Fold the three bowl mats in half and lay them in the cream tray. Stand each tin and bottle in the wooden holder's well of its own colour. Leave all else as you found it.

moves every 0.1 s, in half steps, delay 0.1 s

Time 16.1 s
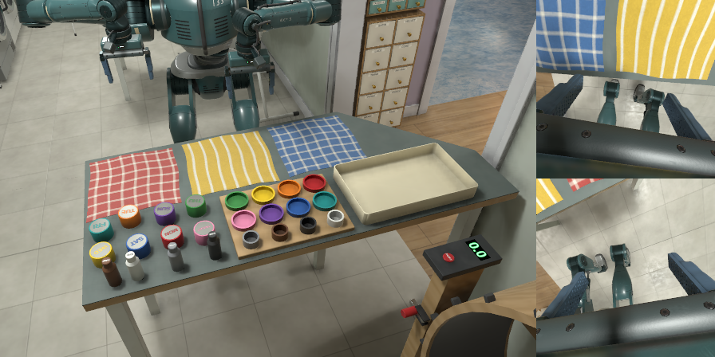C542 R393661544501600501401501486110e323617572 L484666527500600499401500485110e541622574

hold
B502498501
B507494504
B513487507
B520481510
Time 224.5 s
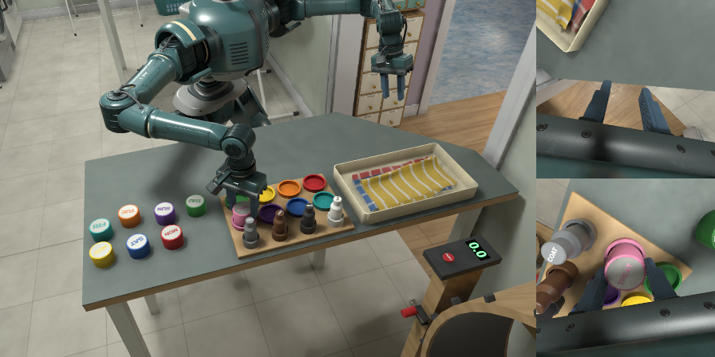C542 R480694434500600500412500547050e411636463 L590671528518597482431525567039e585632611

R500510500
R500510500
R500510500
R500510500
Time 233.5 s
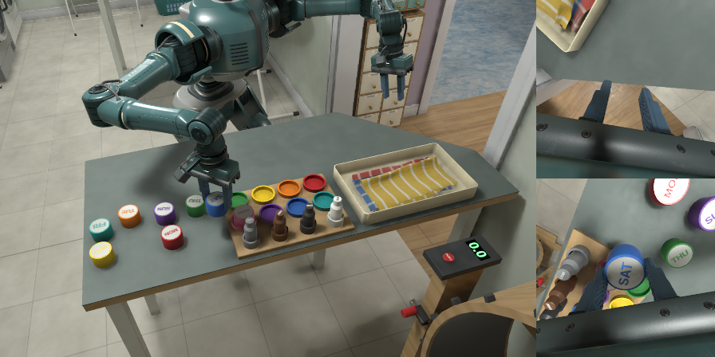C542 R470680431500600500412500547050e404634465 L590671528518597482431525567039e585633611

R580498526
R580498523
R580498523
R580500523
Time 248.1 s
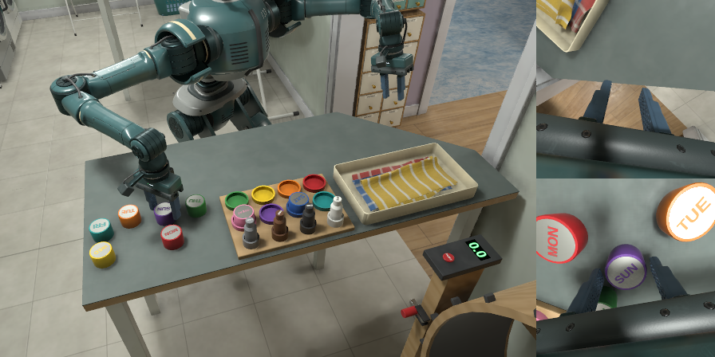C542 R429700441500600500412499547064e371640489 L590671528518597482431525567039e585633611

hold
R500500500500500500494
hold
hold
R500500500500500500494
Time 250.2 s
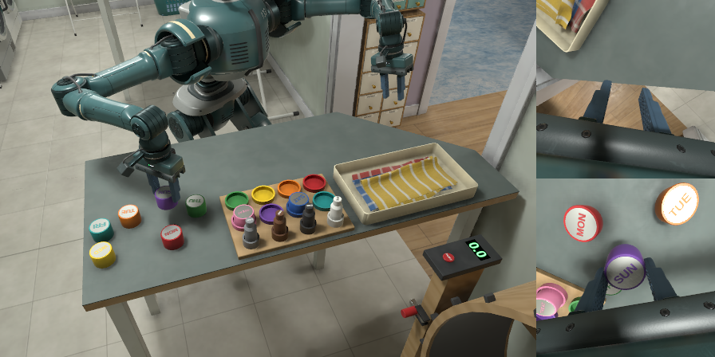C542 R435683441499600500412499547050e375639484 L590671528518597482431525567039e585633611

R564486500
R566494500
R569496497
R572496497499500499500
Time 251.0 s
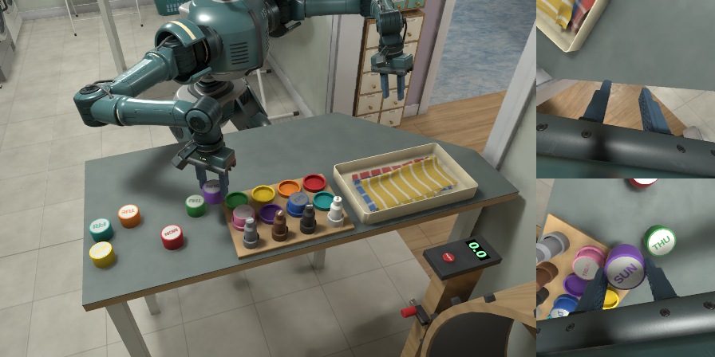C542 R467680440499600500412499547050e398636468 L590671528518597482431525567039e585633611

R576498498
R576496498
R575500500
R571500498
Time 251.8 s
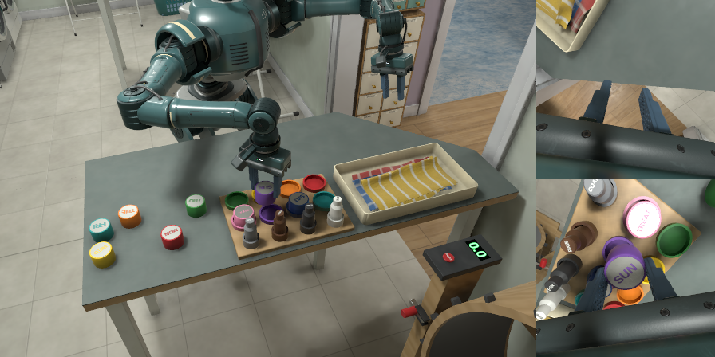C542 R496682440499600500412499547050e424633460 L590671528518597482431525567039e585633611

R513504498
hold
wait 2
R499502501
R500508500
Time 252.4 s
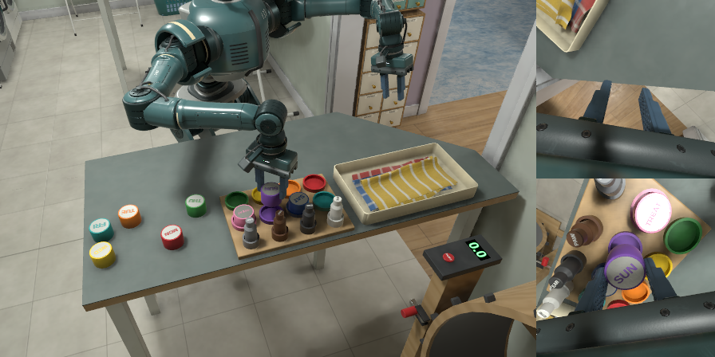C542 R498683440500600500412500547050e426633460 L590671528518597482431525567039e585633611

R500512500
R500516500
R500520500499502499500
R500522500
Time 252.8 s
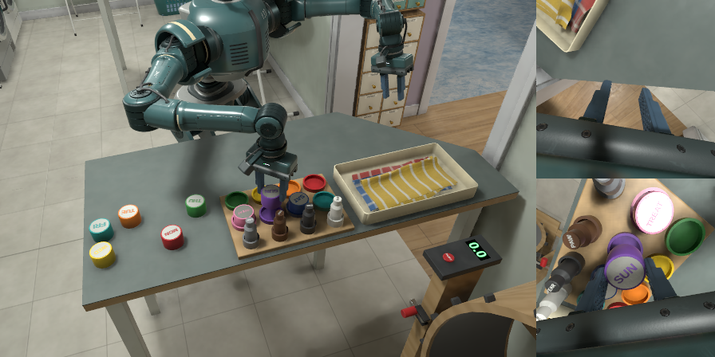C542 R498686440500600500412500547050e425635460 L590671528518597482431525567039e585633611

R499520501
R499518501
R500512500
R500508500
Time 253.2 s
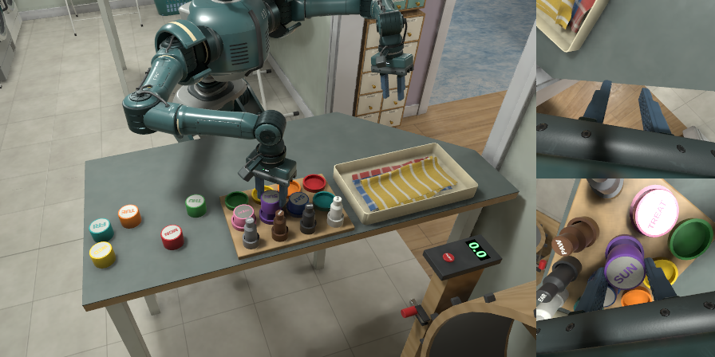C542 R497690440500600500412500548050e425636460 L590671528518597482431525567039e585633611

R500504500
hold
hold
R500500497
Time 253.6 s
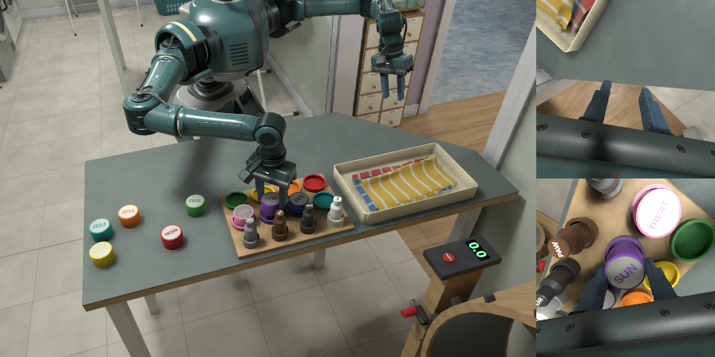C542 R497691440500600500412500548050e425636460 L590671528518597482431525567039e585633611

R500502497
R500504497
R500504500
R500504500
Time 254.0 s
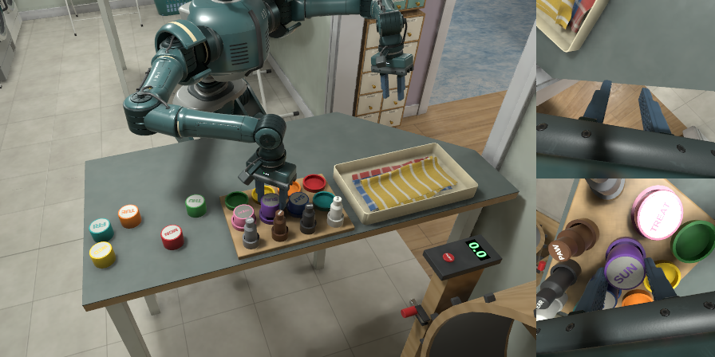C542 R497692439500600500412500548050e425636460 L590671528518597482431525567039e585633611

R500504500
R500504500
R500506500
R500506500
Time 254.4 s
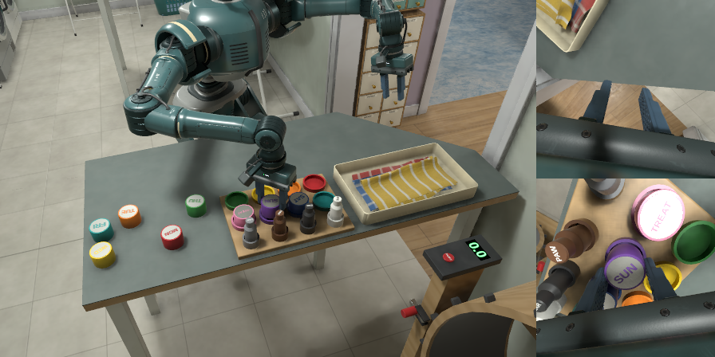C542 R497693439500600500412500548050e425637460 L590671528518597482431525567039e585633611

R500506500
R500506500
R500508500
R500508500
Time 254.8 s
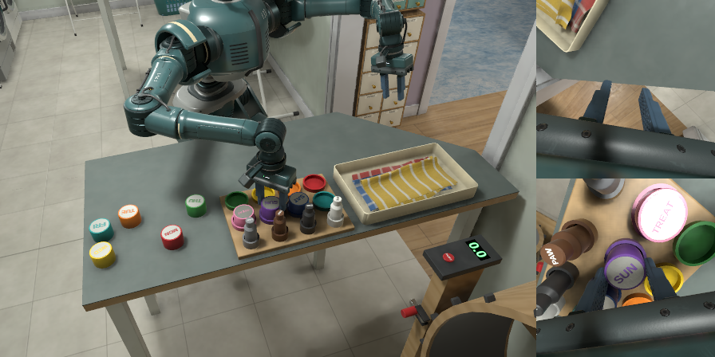C542 R497695439500600500412500548050e425637460 L590671528518597482431525567039e585633611

R500508500
R500506500
R500506500
R500508500
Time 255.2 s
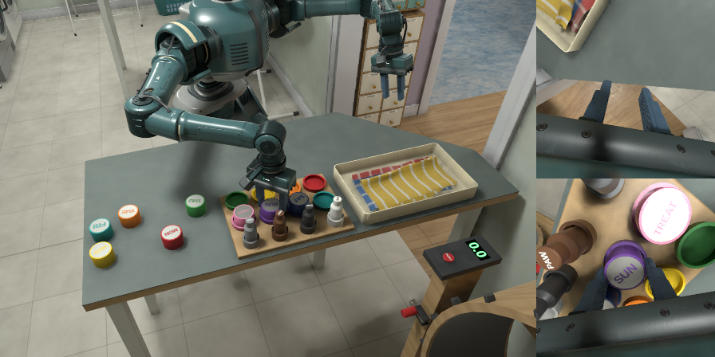C542 R497696439500600500412500548050e425638460 L590671528518597482431525567039e585633611

R500508500
R500500500
hold
hold
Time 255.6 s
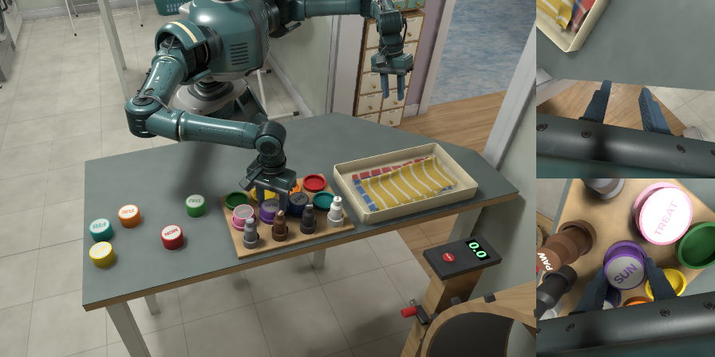C542 R497697439500600500412500548050e425638460 L590671528518597482431525567039e585633611

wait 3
R500500500500500500510
R500500500500500500508
hold
hold
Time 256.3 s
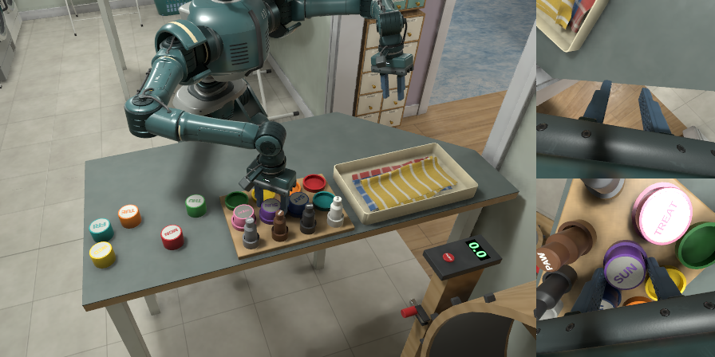C542 R497697439500600500412500548058e425638460 L590671528518597482431525567039e585633611

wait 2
R500486500
R499472501
R493460502
R483456498
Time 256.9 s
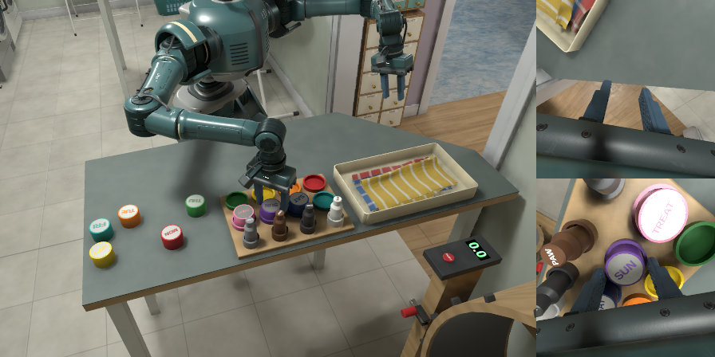C542 R497692439500600500412500548058e424636460 L590671528518597482431525567039e585633611

R460460495
R439472494
R429484493
R428492492500500500503
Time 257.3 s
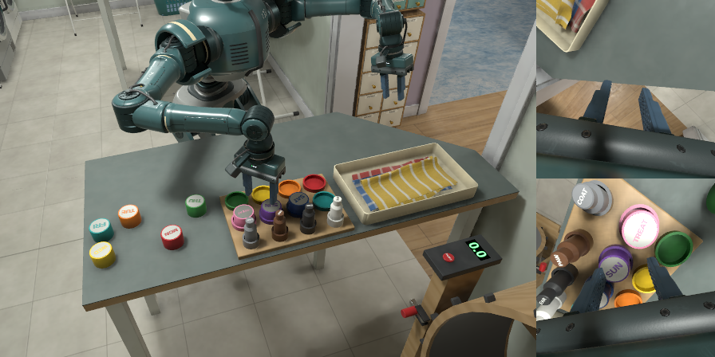C542 R487685438500600499412501548058e413635462 L590671528518597482431525567039e585633611

R428496492
R423498493
R421498493501500501500
R418498491
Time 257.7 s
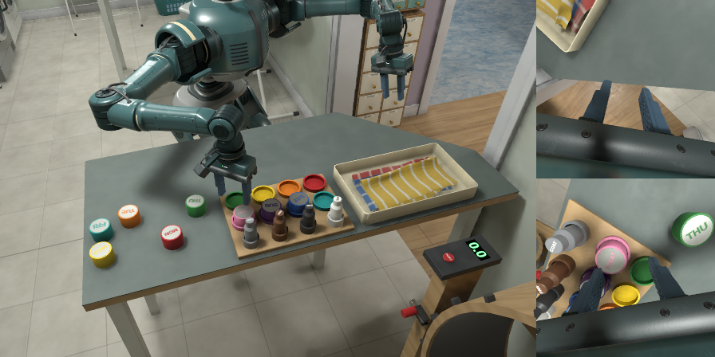C542 R470684437501600499412501548061e399636467 L590671528518597482431525567039e585633611

R418498491
R419500492500498500503
R419500492
R419500492501500501500
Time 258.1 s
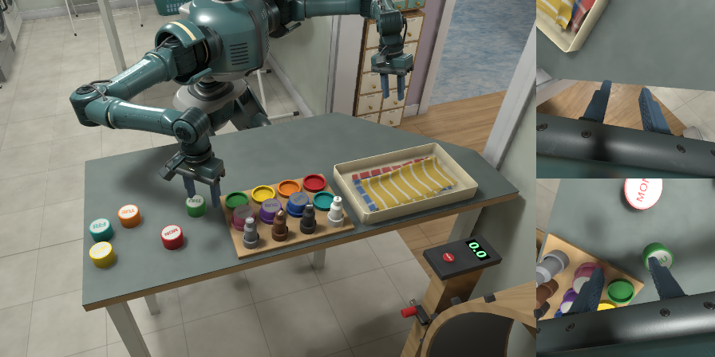C542 R452683435501600499412501547064e386638475 L590671528518597482431525567039e585633611

R421500493
R422500492
R422502492
R425502492
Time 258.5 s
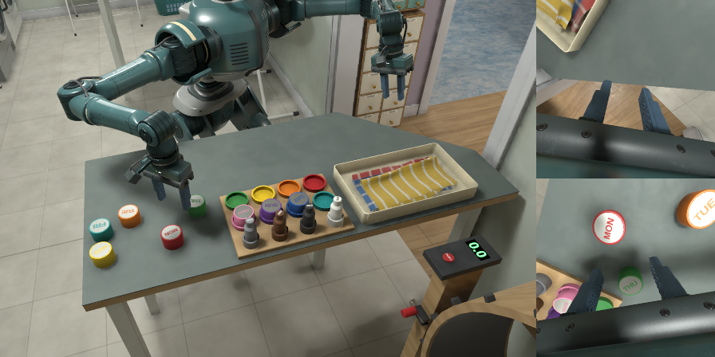C542 R434683433500600500412500547064e377639483 L590671528518597482431525567039e585633611

R423502491e471512533
R422504492e475514532
R423504493
R425504492
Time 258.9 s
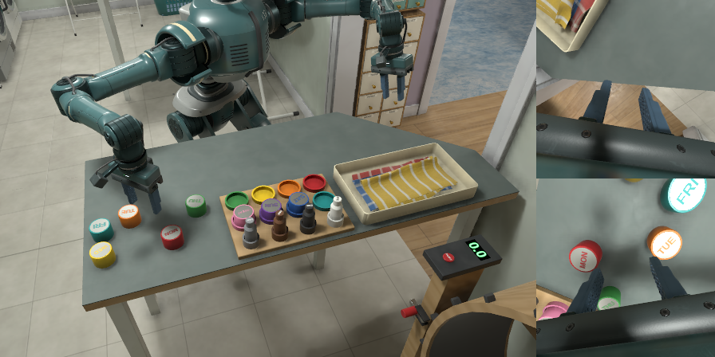C542 R417684431501600500412501547064e370641490 L590671528518597482431525567039e585633611

R423506493
R425506492501500501500
R432506493
R442506494e492508514
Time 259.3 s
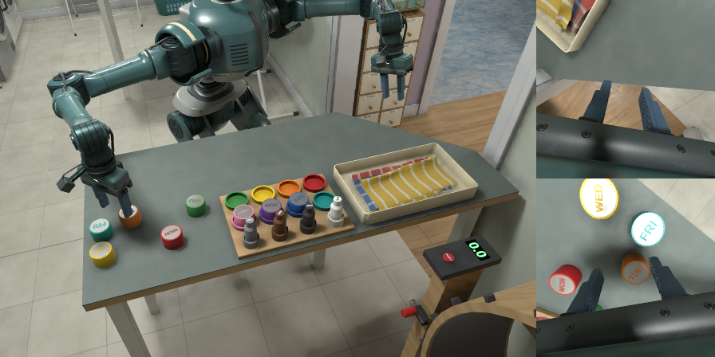C542 R400685429500600500412500547064e366641496 L590671528518597482431525567039e585633611

R456504497
R469504498
R484502499
hold
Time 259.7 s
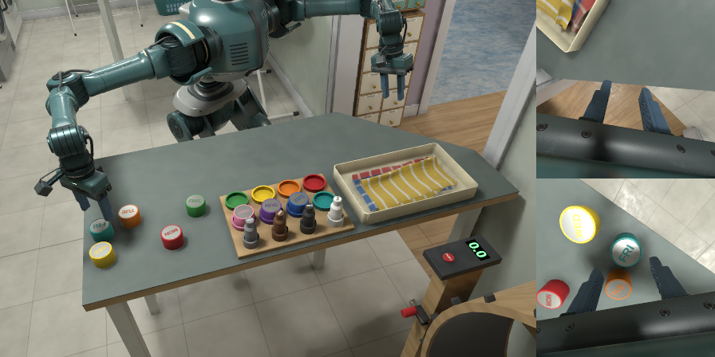C542 R391686428500600500412500547064e365642498 L590671528518597482431525567039e585633611

hold
R501504499
R500510497
R500516497
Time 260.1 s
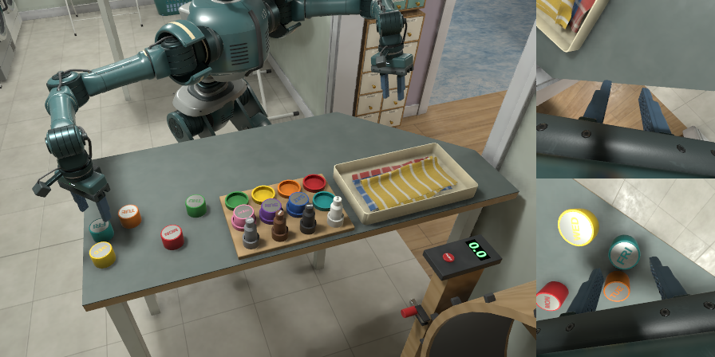C542 R391687428500600500412500547064e365642498 L590671528518597482431525567039e585633611

R501520499
R501524499
R500528497
R499530499
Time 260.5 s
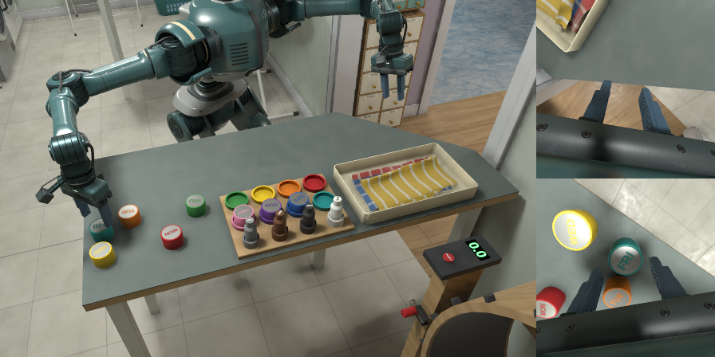C542 R391693428500600500412500547064e365642498 L590671528518597482431525567039e585633611

R500528500
R500524500
R500522500
R500518500
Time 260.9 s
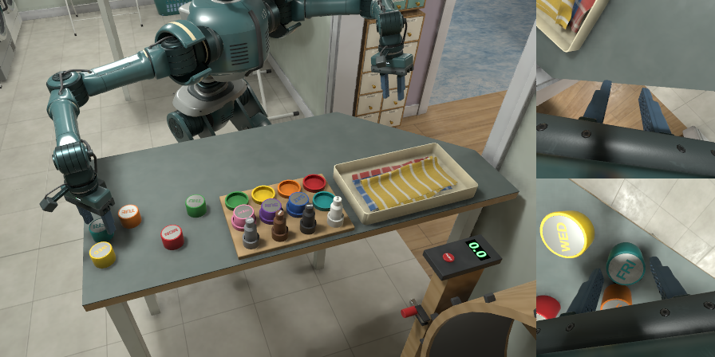C542 R391698428500600500412500547064e365642498 L590671528518597482431525567039e585633611

R500512500
hold
hold
hold
R500500500500500500494
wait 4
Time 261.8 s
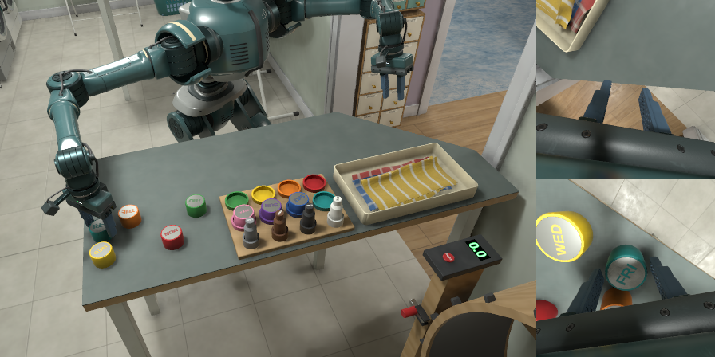C542 R391700428500600500412500547064e365642498 L590671528518597482431525567039e585633611

hold
R500500500500500500494
hold
R500500500500500500494
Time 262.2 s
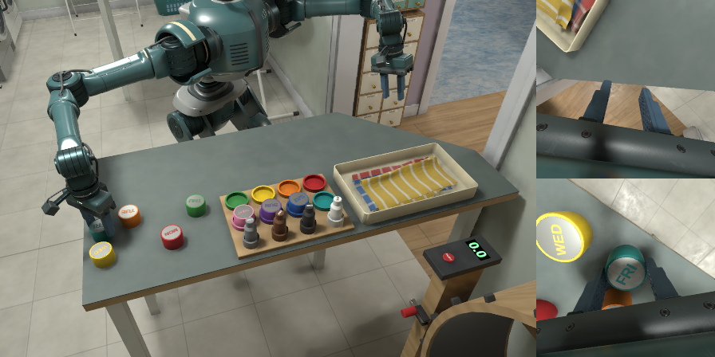C542 R391700428500600500412500547052e365642498 L590671528518597482431525567039e585633611

hold
hold
R500500500500500500494
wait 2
R500488500e499508504
R500472500
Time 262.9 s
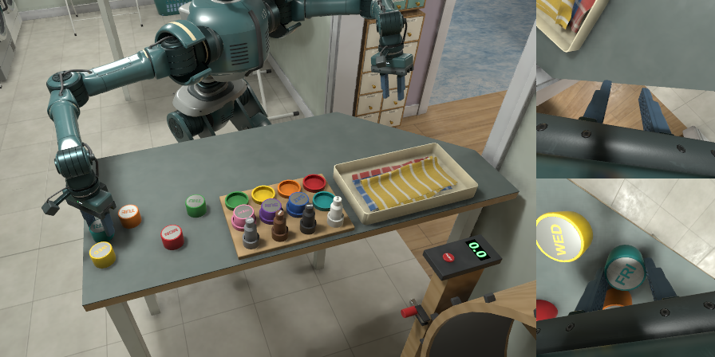C542 R391699428500600500412500547049e365643498 L590671528518597482431525567039e585633611

R500458500
R504446501
R520438502
R537438505
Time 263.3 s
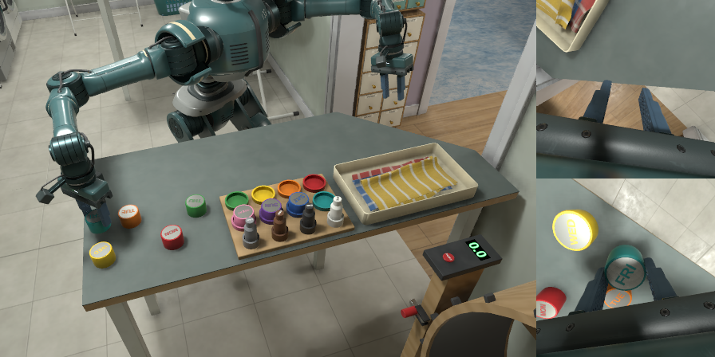C542 R393688428500600500412500547049e366642497 L590671528518597482431525567039e585633611

R553458509
R560480510
R562492510e514502480
R564496508e515502478
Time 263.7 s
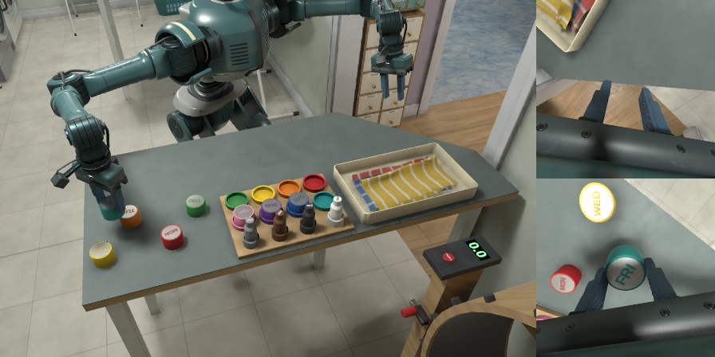C542 R406682430500600500412500547049e368641493 L590671528518597482431525567039e585633611

R567498508e516498477
R568498510e518500478
R570498511
R571496512499500499500
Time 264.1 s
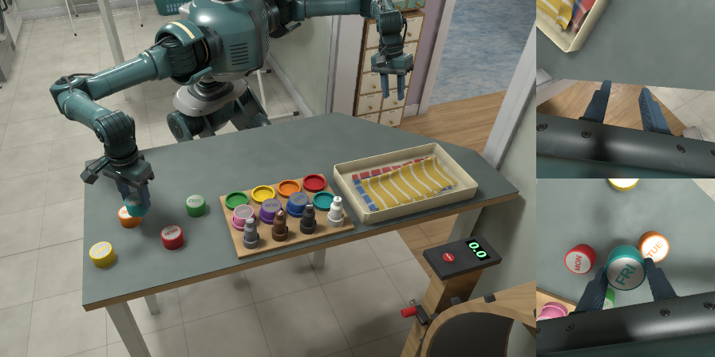C542 R421681432500600500412500547049e373641488 L590671528518597482431525567039e585633611

R572498511
R575498511
R577498512
R577498512
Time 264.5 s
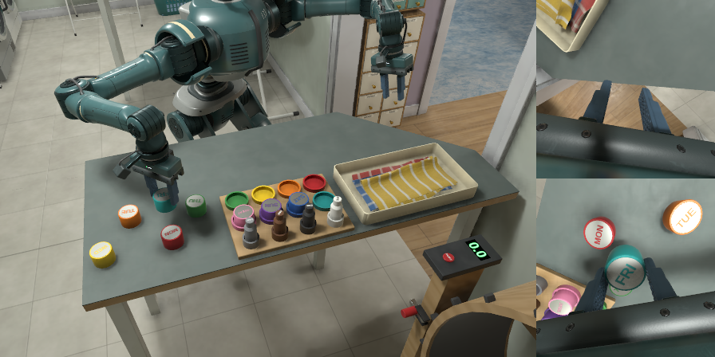C542 R437681435500600500412500547049e379639481 L590671528518597482431525567039e585633611

R578498511
R580498512
R580498512
R581498514
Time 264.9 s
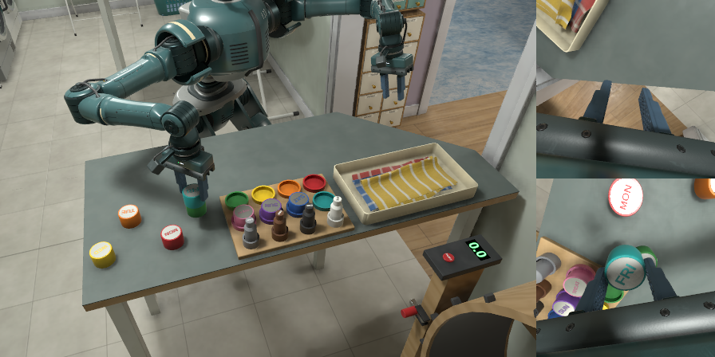C542 R455680438500600500412500547049e389637472 L590671528518597482431525567039e585633611

R582498512
R581498511
R580498512
R580498512e562490476
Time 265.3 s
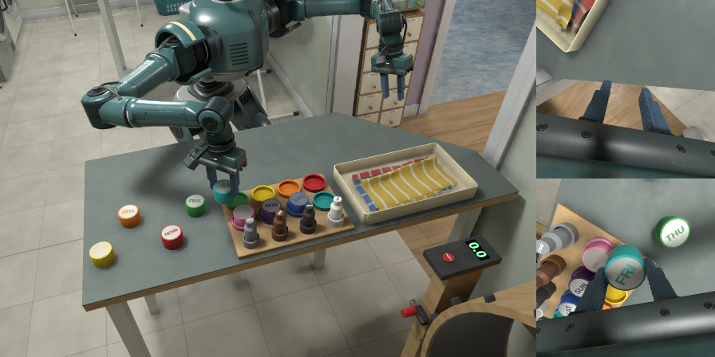C542 R473680441500600500412500547049e403636465 L590671528518597482431525567039e585633611

R582498512e569488477
R582498512e567488481
R581500514
R581500514
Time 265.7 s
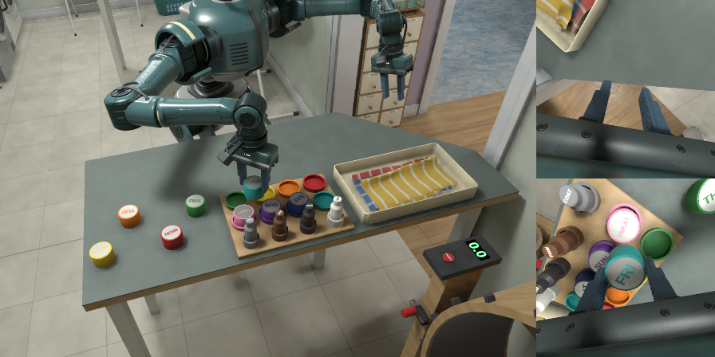C542 R491680444500600500412500547049e419634461 L590671528518597482431525567039e585633611

R580500512
R580498512
R580498512
R577498512499500499500
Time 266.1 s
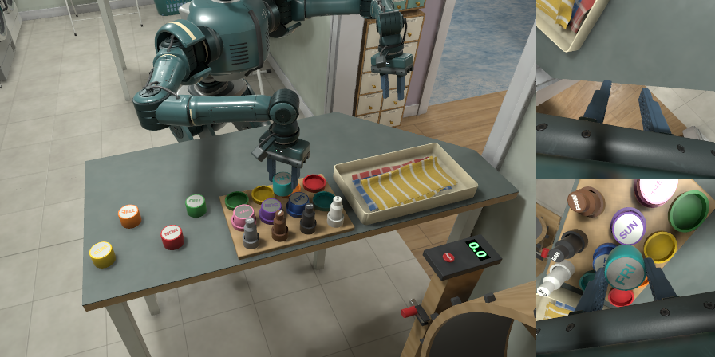C542 R509680446500600501412499547049e436633460 L590671528518597482431525567039e585633611

R577500512
R574502512
R567506511
R558510508
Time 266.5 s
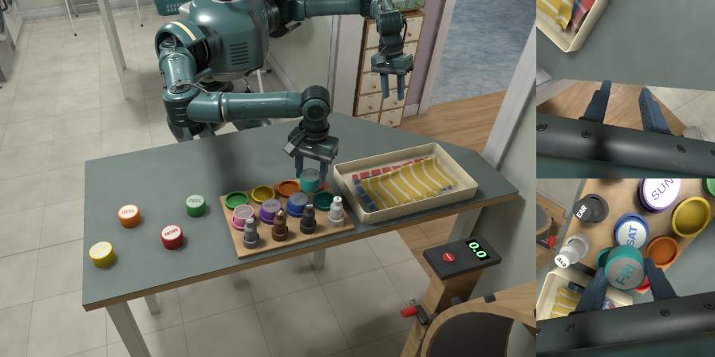C542 R525681449500600500412500547049e452633462 L590671528518597482431525567039e585633611

R541512506
R527508504
R514504502
hold
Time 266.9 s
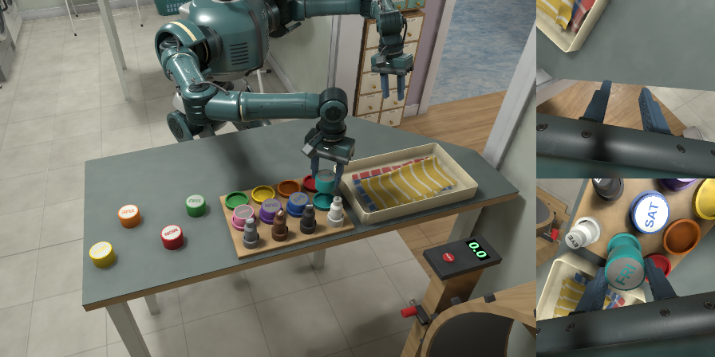C542 R532683450500600500412500547049e459633464 L590671528518597482431525567039e585633611

hold
hold
R500502500
R500506500
R500512500
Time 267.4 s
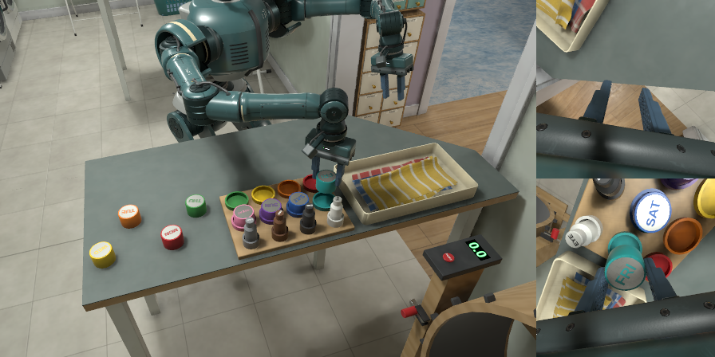C542 R532683450500600500412500547049e458634464 L590671528518597482431525567039e585633611

R500516500
R499520499
R500522497
R500520497
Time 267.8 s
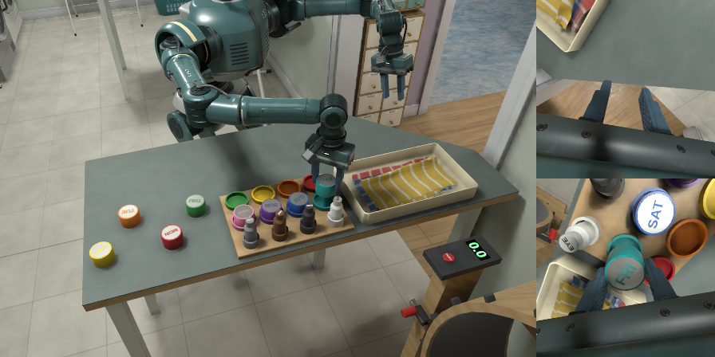C542 R532688450500600500412500547049e458636464 L590671528518597482431525567039e585633611

R500518500
R500514500
R499508499499500501500
R500504500
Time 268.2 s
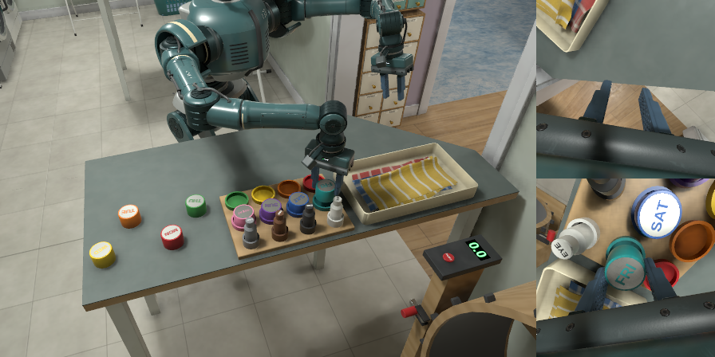C542 R532691450500600500412500547049e458637464 L590671528518597482431525567039e585633611

hold
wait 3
R500502500
hold
R499504499
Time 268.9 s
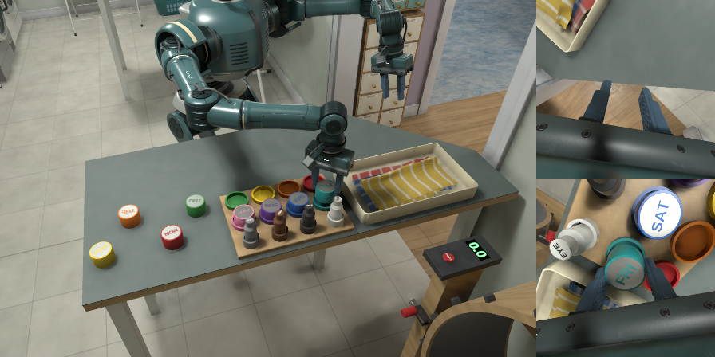C542 R532691450500600500412500547049e459637464 L590671528518597482431525567039e585633611

R500504500
R500504500
R500504500
R500506500
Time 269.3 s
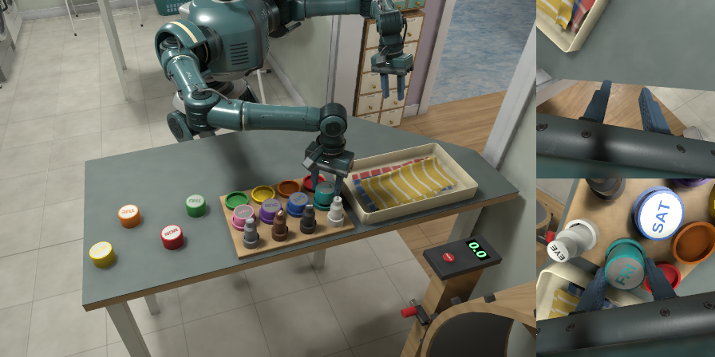C542 R532692450500600500412500547049e459638464 L590671528518597482431525567039e585633611

R500506500
R500506500
R500508500
R500508500
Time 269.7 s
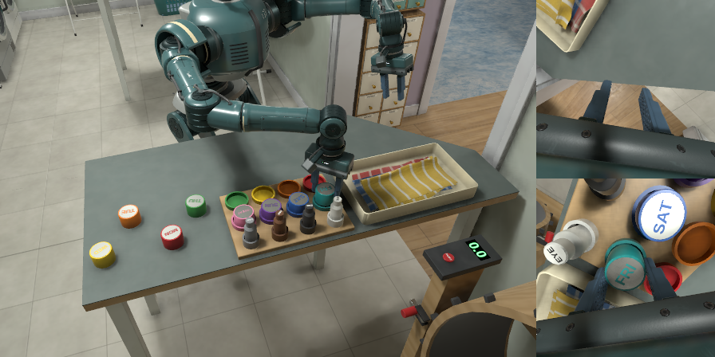C542 R532694450500600500412500547049e459638464 L590671528518597482431525567039e585633611

R500506500
R500506500
R500508500
R500508500
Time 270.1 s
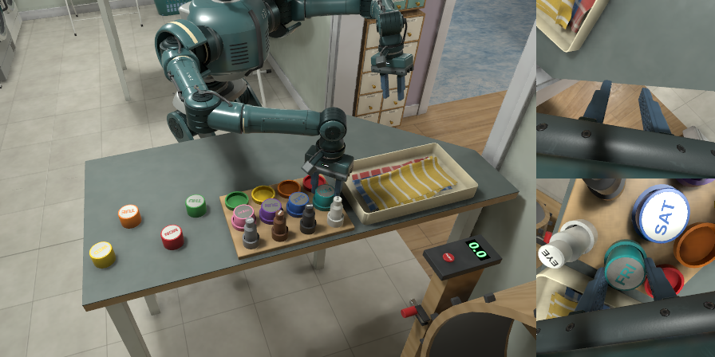C542 R532696450500600500412500547049e459639464 L590671528518597482431525567039e585633611

R500506500
R500506500
R500506500
R500500500
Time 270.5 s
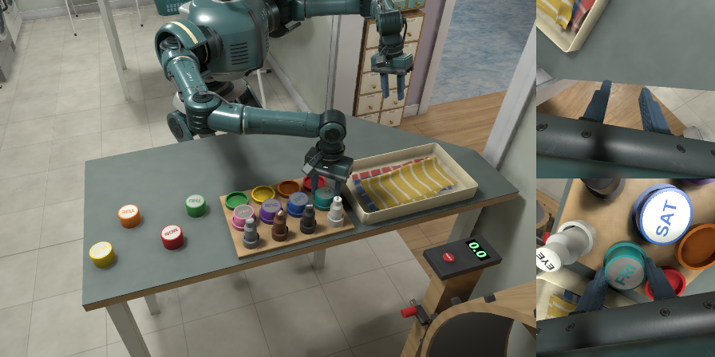C542 R532697450500600500412500547049e459640464 L590671528518597482431525567039e585633611

hold
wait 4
R500500500500500500510
R500500500500500500508
hold
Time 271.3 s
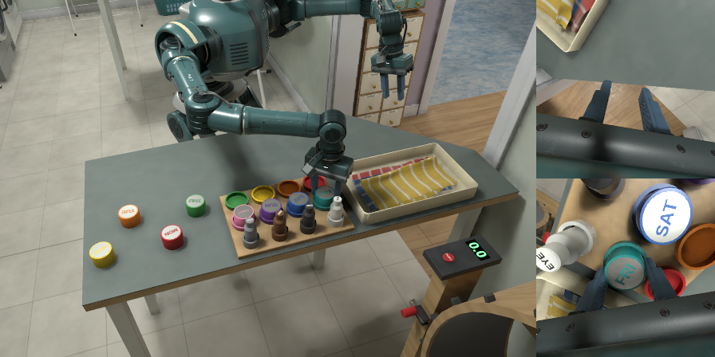C542 R532697450500600500412500547059e459640464 L590671528518597482431525567039e585633611

hold
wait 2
R500488500
R500474500
R496460502
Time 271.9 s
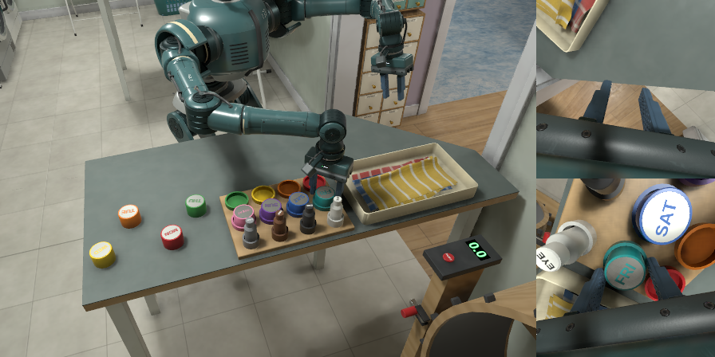C542 R532695450500600500412500547057e458638464 L590671528518597482431525567039e585633611

R486454500
R466460498
R446472499500500500503
R438482499
